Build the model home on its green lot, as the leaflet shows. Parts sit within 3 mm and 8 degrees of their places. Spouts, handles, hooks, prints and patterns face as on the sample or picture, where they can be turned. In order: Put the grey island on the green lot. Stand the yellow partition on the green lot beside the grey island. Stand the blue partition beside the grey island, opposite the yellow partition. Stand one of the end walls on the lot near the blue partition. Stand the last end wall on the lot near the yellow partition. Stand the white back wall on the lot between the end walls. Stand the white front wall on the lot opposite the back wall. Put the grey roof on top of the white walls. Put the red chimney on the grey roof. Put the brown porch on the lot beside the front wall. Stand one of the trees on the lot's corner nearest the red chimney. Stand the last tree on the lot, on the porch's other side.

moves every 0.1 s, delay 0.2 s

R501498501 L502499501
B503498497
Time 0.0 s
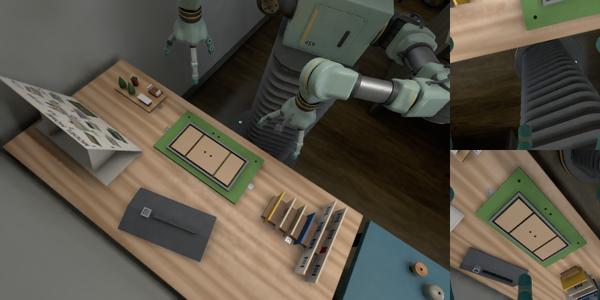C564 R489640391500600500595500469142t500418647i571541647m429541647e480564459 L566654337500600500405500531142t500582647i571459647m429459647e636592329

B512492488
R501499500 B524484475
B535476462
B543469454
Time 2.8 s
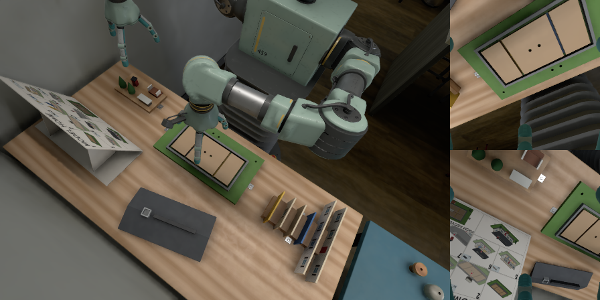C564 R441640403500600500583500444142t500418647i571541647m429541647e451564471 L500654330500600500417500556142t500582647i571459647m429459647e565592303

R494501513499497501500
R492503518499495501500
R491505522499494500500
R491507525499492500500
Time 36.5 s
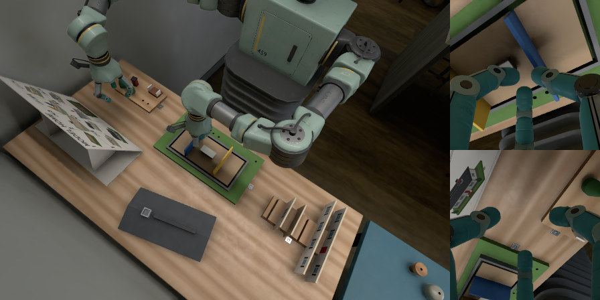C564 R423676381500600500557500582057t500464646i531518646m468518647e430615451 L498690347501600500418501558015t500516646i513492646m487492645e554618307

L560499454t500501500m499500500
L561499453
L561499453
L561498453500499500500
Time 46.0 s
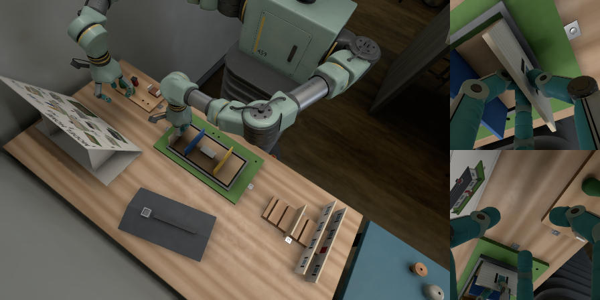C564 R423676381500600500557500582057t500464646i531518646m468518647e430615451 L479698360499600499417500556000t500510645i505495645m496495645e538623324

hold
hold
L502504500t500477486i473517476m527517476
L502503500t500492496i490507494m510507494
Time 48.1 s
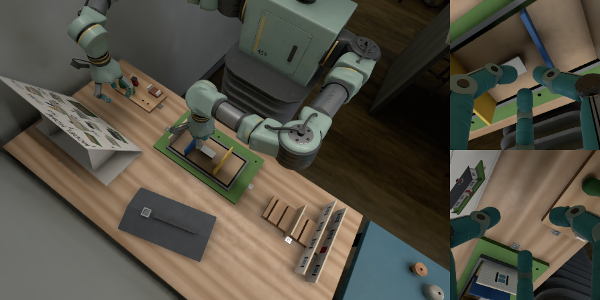C564 R423676381500600500557500582057t500464646i531518646m468518647e430615451 L501688344499600499417500556020t500518646i515491646m485491646e558615304

L563499453
L563499454501501499500
L563499454
L562499454
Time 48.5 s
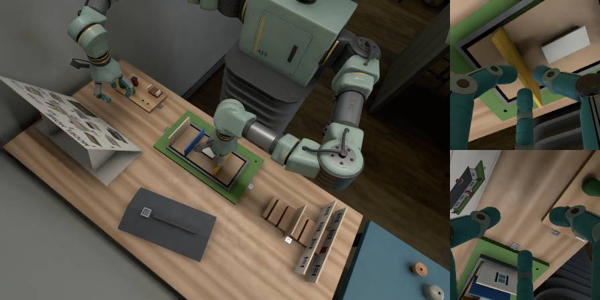C564 R423676381500600500557500582057t500464646i531518646m468518647e430615452 L520688329499600499417500556020t500518646i515491646m485491646e579614293

L562499453
L563499453
L562499453
L563499454
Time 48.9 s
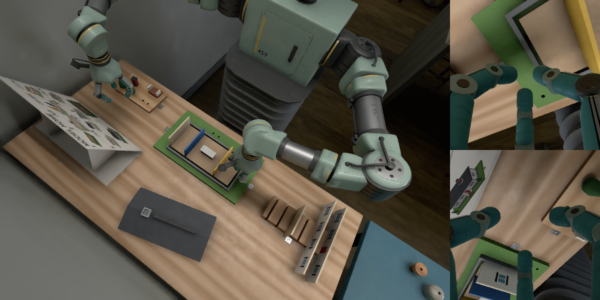C564 R423676381500600500557500582057t500464646i531518646m468518647e430615452 L539688315499600500417500556020t500518646i515491646m485491646e602612288

L563499454
L563500453
L562500453
L561502454
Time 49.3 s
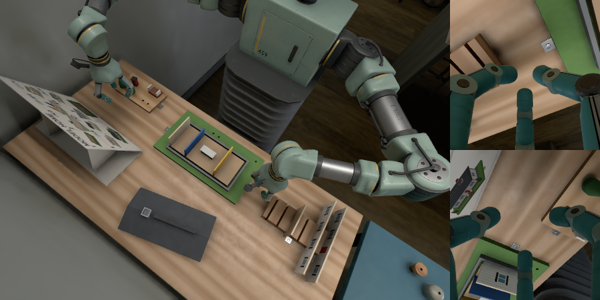C564 R423676381500600500557500582057t500464646i531518646m468518647e430615452 L558688301500600500417500556020t500518646i515491646m485491646e625610289

L558502457
L551504463
L542504470
L528503479
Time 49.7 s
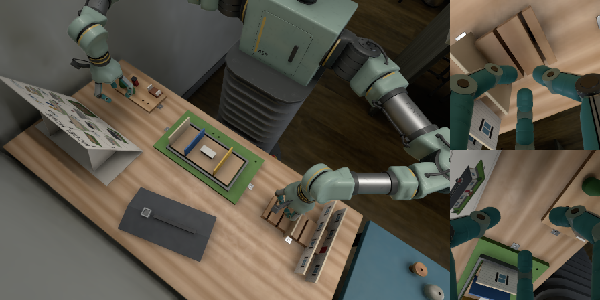C564 R423676381500600500557500582057t500464646i531518646m468518647e430615452 L576689286499600500417499556020t500518646i515491646m485491646e644610294

L517501488500500499500
L508500494
hold
hold
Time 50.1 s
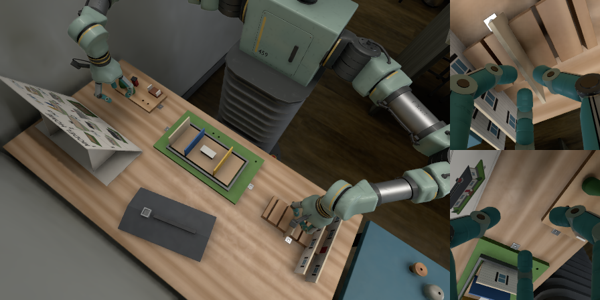C564 R423675381500600500557500582057t500464646i531518646m468518647e430615452 L587690278500600500417499556020t500518646i515491646m485491646e652611298

hold
L500503500
L499508500499500501500
L499516500
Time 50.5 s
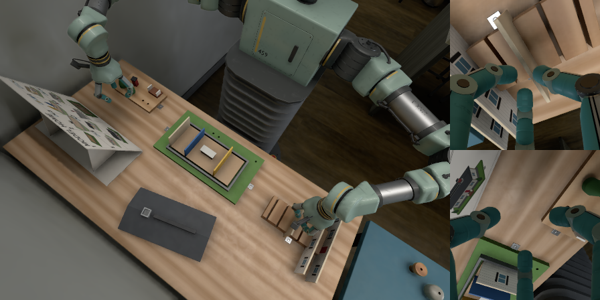C564 R423676381500600500557500582057t500464646i531518646m468518647e430615452 L587690278500600500417500556020t500518646i515491646m485491646e652611298

L500523501t500496500i497502500m503502500
L501523501500500500500m504502500
L501519501t500496500i497502500m504502500
L500512501t500496500i496502500m504503500
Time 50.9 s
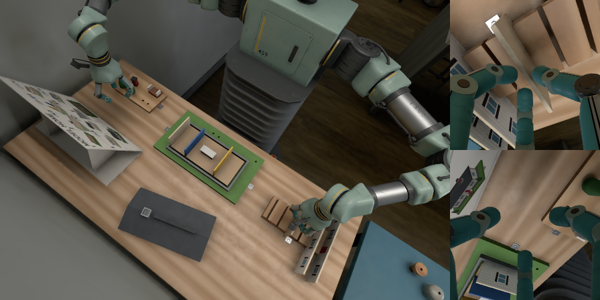C564 R423676381500600500557500582057t500464646i531518646m468518647e430615452 L587695277500600500417500556017t500516646i514492646m486491647e651613297

Lt500496500m504503500
L501503501t500498500i496502500m504503500
L501501500t500501500i501500500m505503500
L501501500m505504500
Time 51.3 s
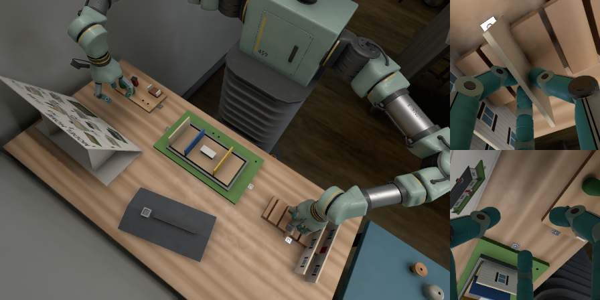C564 R423676381500600500557500582057t500464646i531518646m468518647e430615452 L587700278500600500417500556009t500513647i511493646m490494647e650615297

Lm505504499
Lt500486493i485509491m514509489
L500498501t500474485i471517478m526516476
L501495501t500467476i464521465m533521463
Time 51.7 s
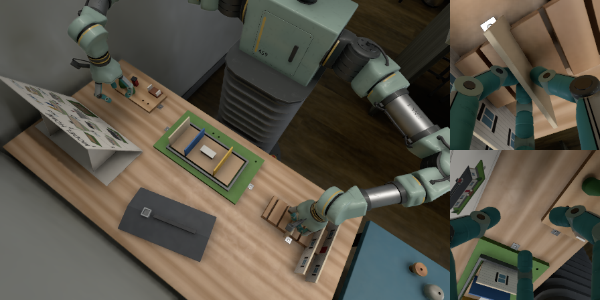C564 R423675381500600500557500582057t500464646i531518646m468518647e430615452 L587700277500600500417500556007t500515647i511493646m494496647e650615297

L501491501t500469477i467520467m532521465
L501484501t500470478i468519468m533521465
L501477501
L499474502
